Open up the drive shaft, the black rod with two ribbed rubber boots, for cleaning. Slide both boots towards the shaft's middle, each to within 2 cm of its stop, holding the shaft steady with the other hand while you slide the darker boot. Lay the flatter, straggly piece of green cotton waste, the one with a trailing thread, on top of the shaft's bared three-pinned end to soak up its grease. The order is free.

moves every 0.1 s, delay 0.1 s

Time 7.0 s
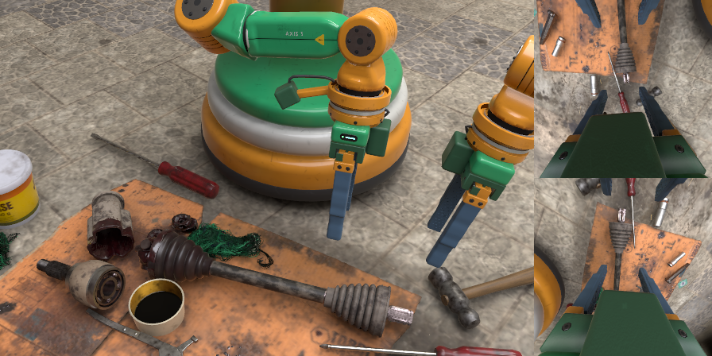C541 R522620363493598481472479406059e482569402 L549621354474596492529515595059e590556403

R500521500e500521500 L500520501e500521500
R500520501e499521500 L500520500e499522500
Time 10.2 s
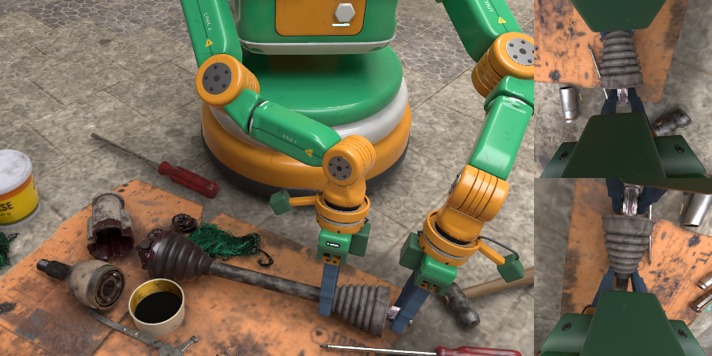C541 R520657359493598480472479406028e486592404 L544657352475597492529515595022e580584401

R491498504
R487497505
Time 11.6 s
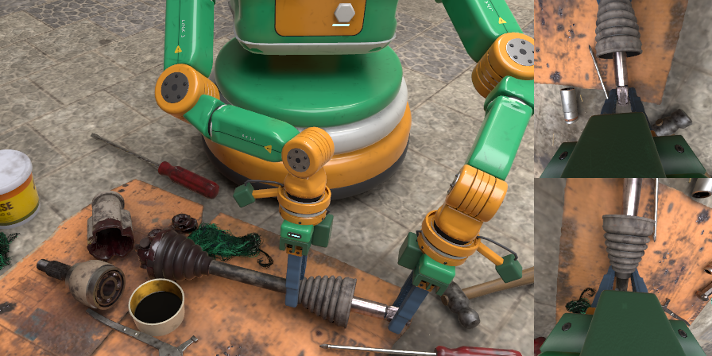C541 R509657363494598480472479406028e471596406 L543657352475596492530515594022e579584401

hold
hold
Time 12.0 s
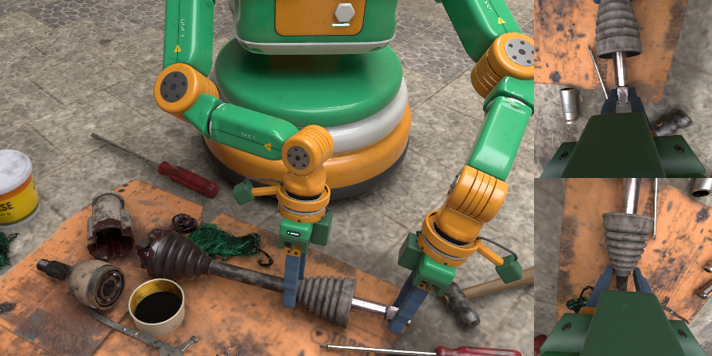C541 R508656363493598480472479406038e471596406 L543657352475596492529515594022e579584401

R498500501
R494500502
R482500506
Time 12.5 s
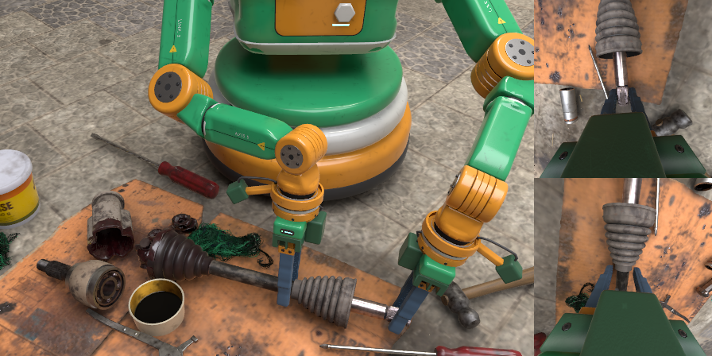C541 R502656365493598480472479406038e463597408 L543657352475596492529515594022e579584401

R454500514
R455500513
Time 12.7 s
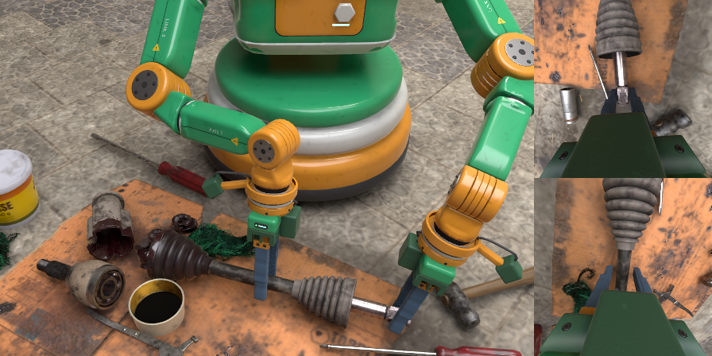C541 R493656368494598480472479406038e453597412 L543657352475596492529515594022e579584401

R461500511
R472500508
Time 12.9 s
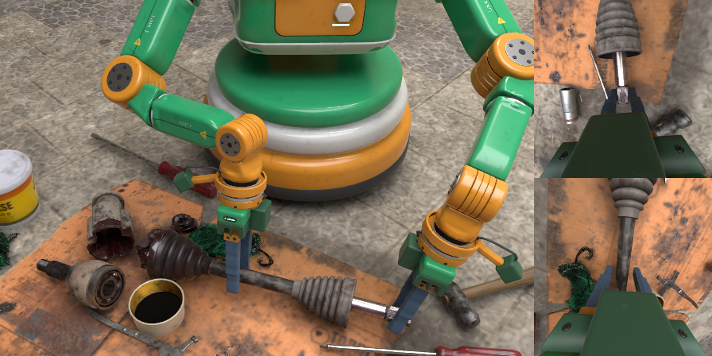C541 R481656371494598480472479406038e445596416 L543657352475596492529515594022e579584401

R483500506
R492500503
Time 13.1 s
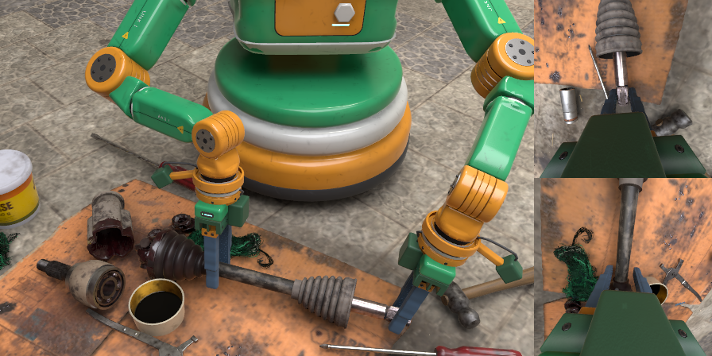C541 R477656372494598480472479406038e442595418 L544657352475596492529515594022e579584401

hold
hold
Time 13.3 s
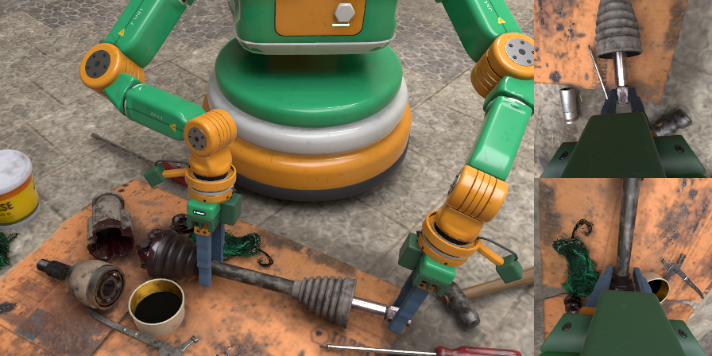C541 R477656372494598480472479406038e442595418 L544657352475596492529515594022e579584401

R500500500500500500462
hold
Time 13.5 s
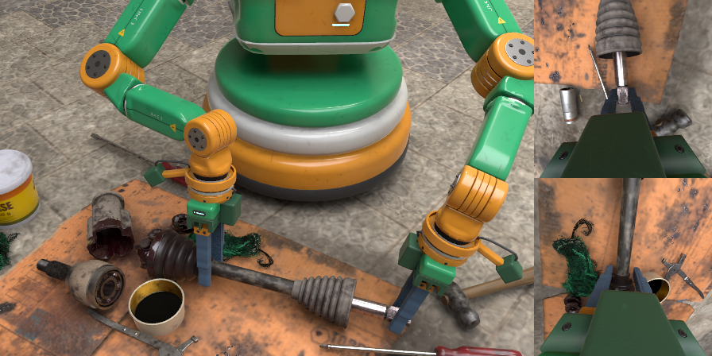C541 R477656372493598480472479406036e442595418 L544657352475596492529515594022e579584401

hold
hold
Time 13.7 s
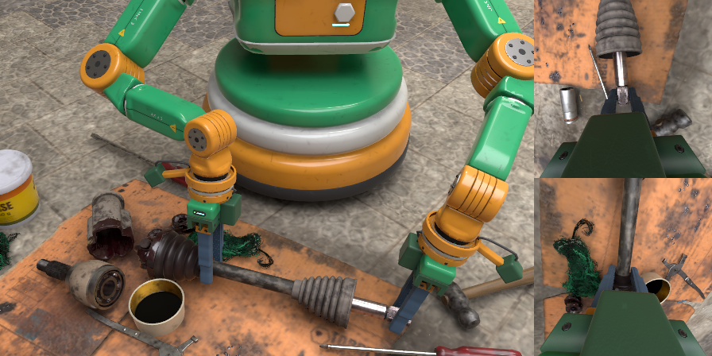C541 R477657373494598481472480406028e442595418 L544657352475596492529515594022e579584401

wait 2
R502498498
R506497497
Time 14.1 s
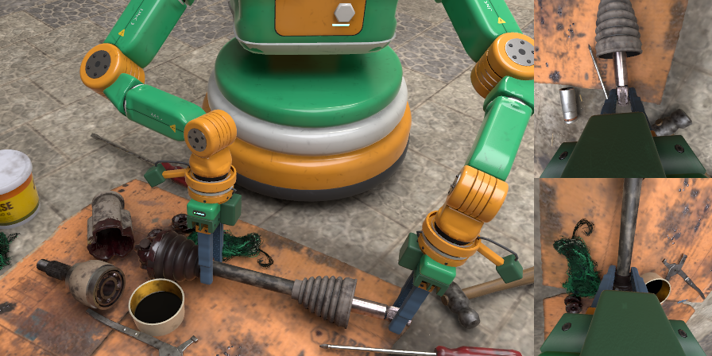C541 R477657373494598481472480406028e442595418 L544657352475596492529515594022e579584401

R512496495
R517496494
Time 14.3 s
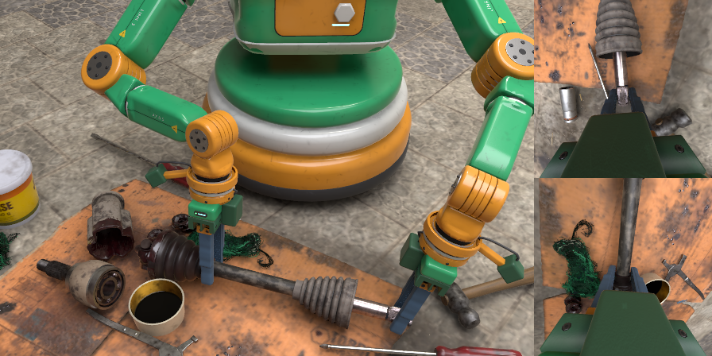C541 R478657372493598481472480406028e444596417 L545657352475597492529515595022e580584401

R521496493
R523496493
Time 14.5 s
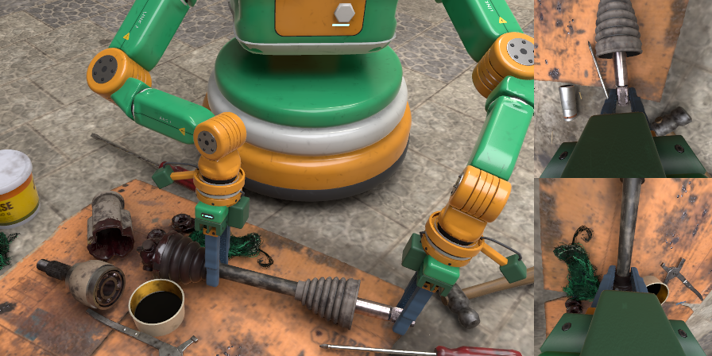C541 R481657371492598481472480406028e448596415 L545657352476597492529515595022e580584402

R523496493
R523496493
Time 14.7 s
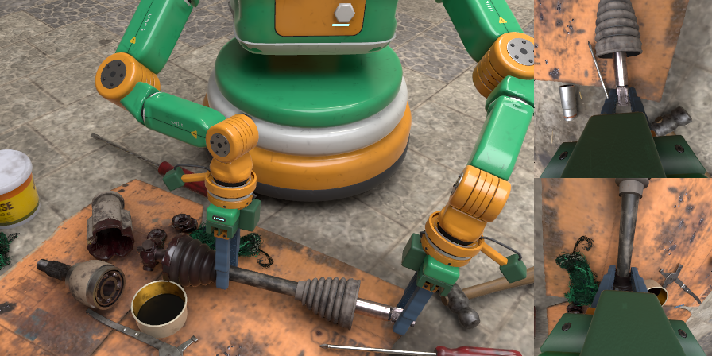C541 R485657370492598482472480406028e451597413 L545657352476597492529515594022e580584402

R520496495
R516496496
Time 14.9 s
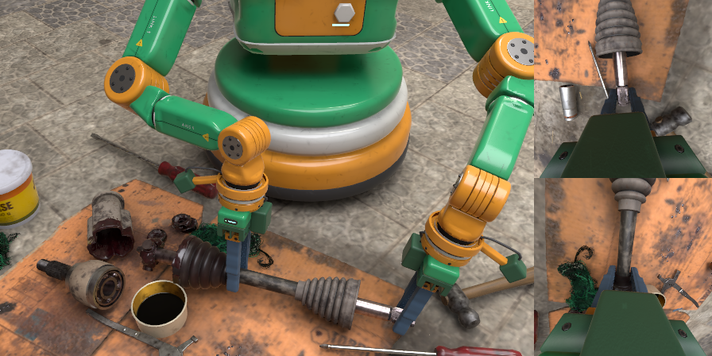C541 R489656368492598482471480406028e454597411 L545657352476597491529516594022e580584402

hold
hold
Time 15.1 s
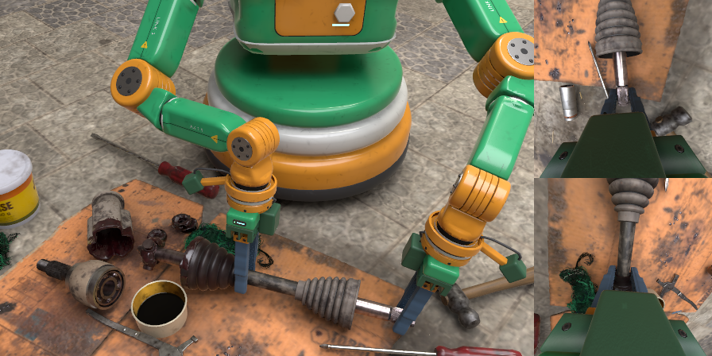C541 R491656368492598481471480406028e455597411 L545657352476597491529516594022e580584402

hold
R505496499499500499510
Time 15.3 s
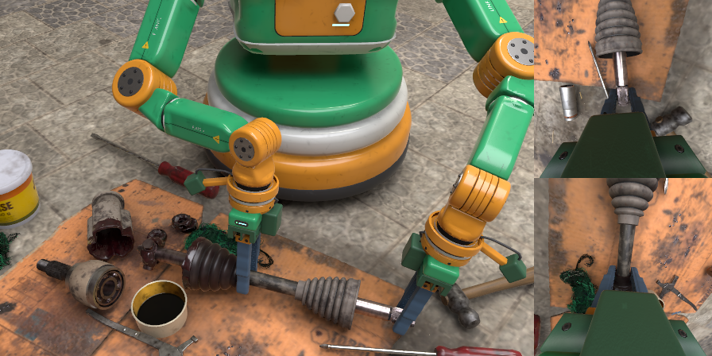C541 R491656368492598481472480406027e455597411 L545657352476597491529516594022e580584402

hold
R502498500499500499511
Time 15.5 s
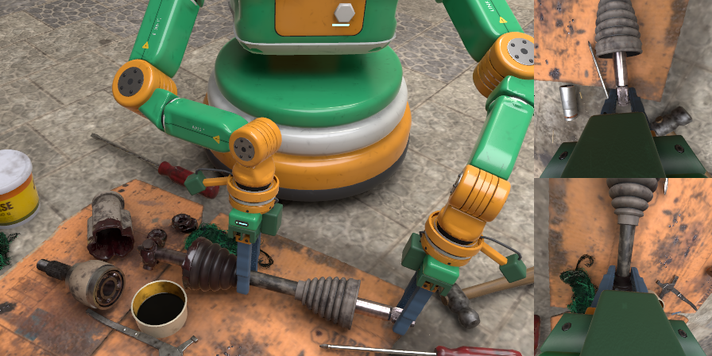C541 R492656368492598481471480406038e456597411 L545657352476597492529515594022e580583401

R501499500
R500494501 L497498501500500501513
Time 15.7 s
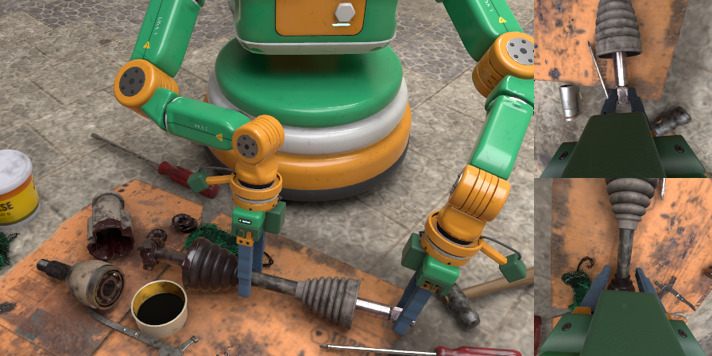C541 R492655368493598480471479406048e455597411 L545657352476597492529515594022e580583401

R500484503 L496498501
R501475507500499500500 L499500501500500501514
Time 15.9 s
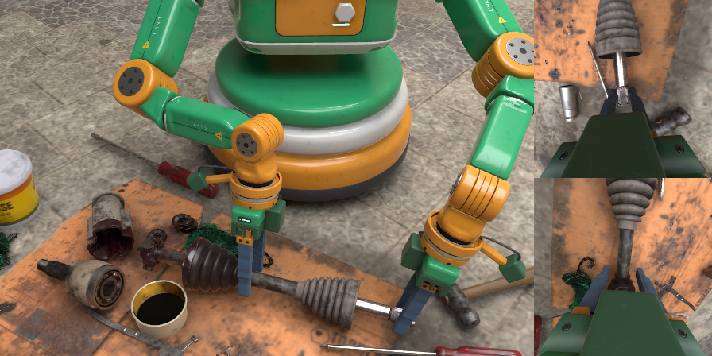C541 R492653368493598480471479407048e455597411 L544656352475597492529515594035e579583401

R501469511500498501500e494490494
R498471519501497502500 L501496500500500500503
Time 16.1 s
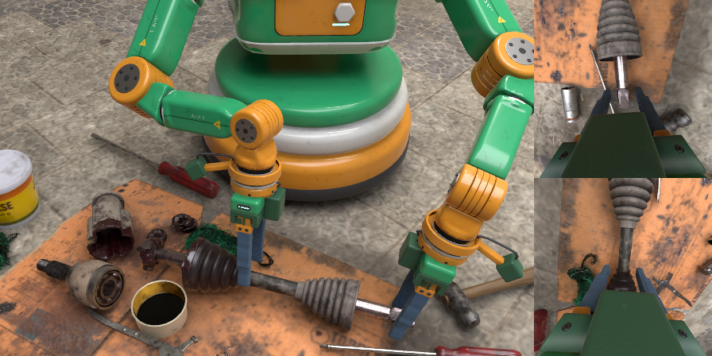C541 R493647370494598480472479406048e453594410 L544657352475596492529515594048e579584401

R493481530503495502500e486492502 L502489501
R490491538504493502500e480489504 L506479502500499500508
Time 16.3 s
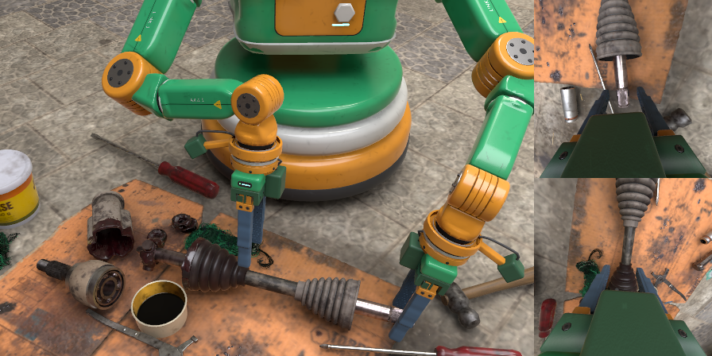C541 R492641375493598480475479406048e450593410 L544655352475596492529515594051e581583401

R488498541505492503500e478486504 L509467503
R489502536505493503500e483489504 L510458504500500500508
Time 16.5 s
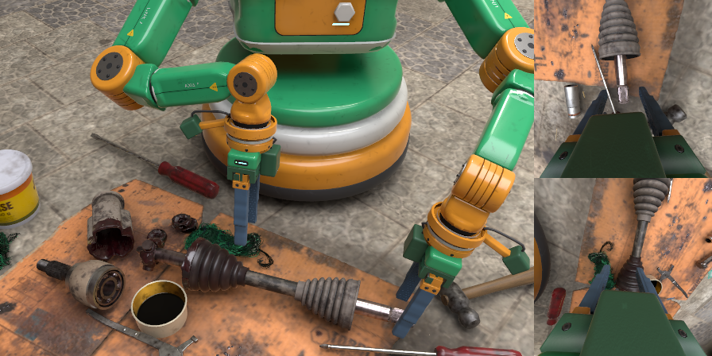C541 R489640386492598482483481403048e445590411 L546647353475596491528516595059e586579402

R492502526504495502500e489494504 L511456504
R495501515503497501500 L510463504500500500503
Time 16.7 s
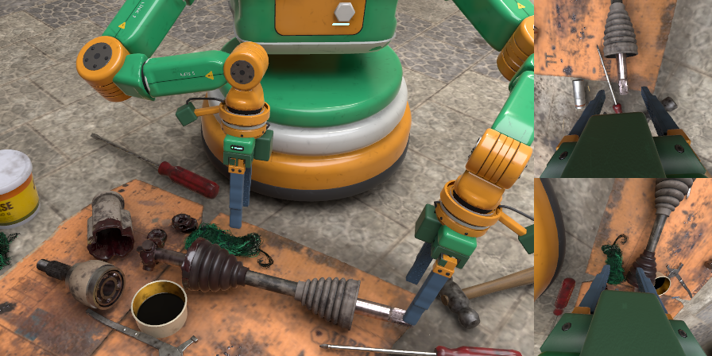C541 R487640391492598483486482403048e442588412 L548640353475596491528516594067e590575403

L507474503
L504485502
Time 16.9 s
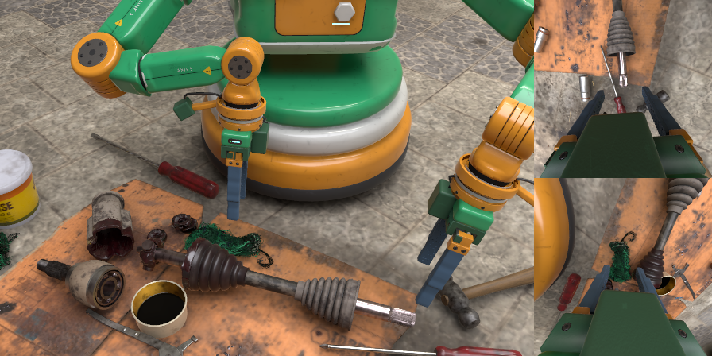C541 R486641393492598484488483402048e442588413 L550632354475596490528517594070e593572404

hold
hold
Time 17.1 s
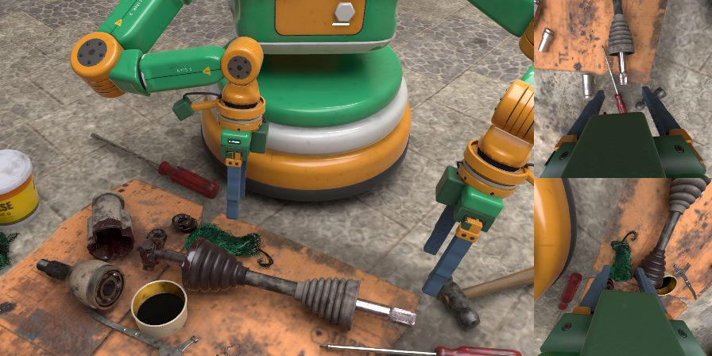C541 R486641393492598485488484402048e442588412 L551630354475596491528516595070e593572404

hold
R498507500500499500500
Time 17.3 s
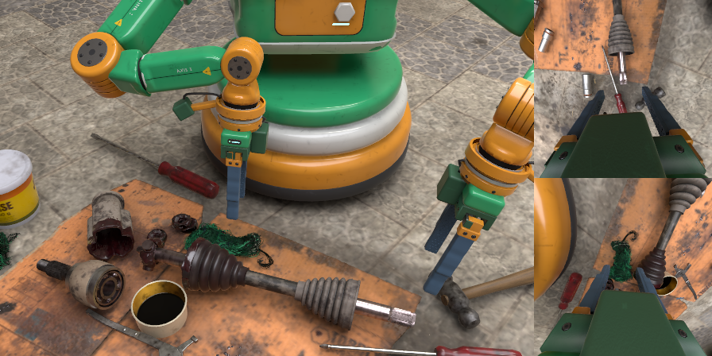C541 R486641393491599485488484402048e442588412 L551630354475596491528516595070e593572403

R496516499
R494527498500498500500
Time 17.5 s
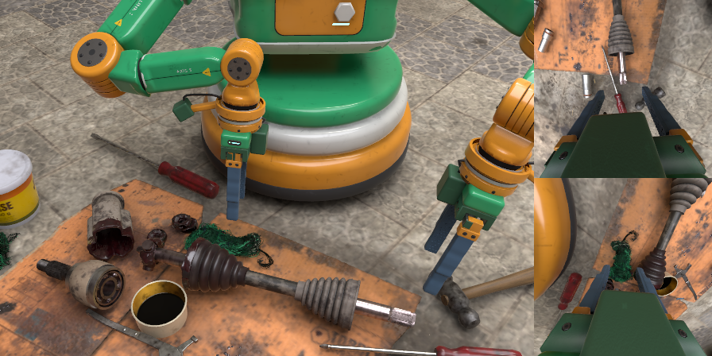C541 R486644393491599485489484402048e441589414 L551630354475596491528516595070e593572403

R493534497
R495533496
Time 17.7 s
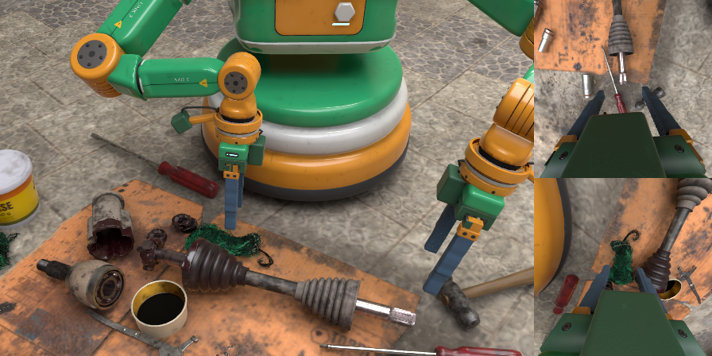C541 R484652392491599486490485402048e440591416 L551630354475596491528516595070e593572403

R497527496
R499518497
